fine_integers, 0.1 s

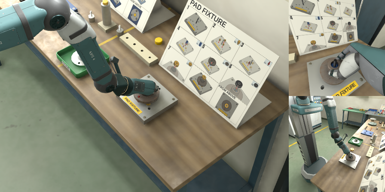R 698 -1 65, 37 43 -82, 76 -65 0, 22, tips 14 21 124, 14 72 125, 7 45 63. Camera 112 -961 1320, 34 56 -75, 85 -52 -1
69822,-98,6475,-25236,-11724,-7868,2179,1438,2129,12418,1412,7156,12529,662,4461,6251

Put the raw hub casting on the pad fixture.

69821,-105,6267,-25254,-11716,-7845,817,1486,2523,12368,1512,6756,12479,658,4466,6331
